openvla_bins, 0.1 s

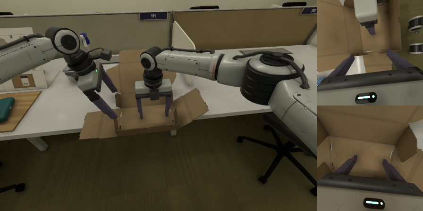R -20 38 626, 0 71 70, 99 -9 10, 100. L -177 -15 562, 25 58 78, 18 76 -62, 126. Base. Camera 1229, 0 -72 -70

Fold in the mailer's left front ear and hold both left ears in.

128 128 128 128 128 128 200 129 130 128 125 129 128 214 128 128 128
